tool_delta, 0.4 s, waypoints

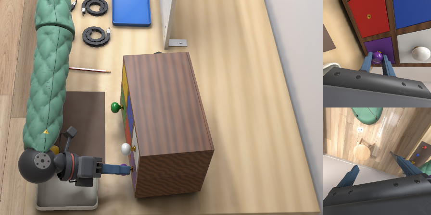R -582 822 759, 0 100 0, 79 0 61, 110. L 22 1150 664, 93 32 16, 35 -83 -43, 28. Camera 1222, 8 80 60, 99 -10 0

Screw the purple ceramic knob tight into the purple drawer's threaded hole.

R500501500500500500500 L500501500499501609495
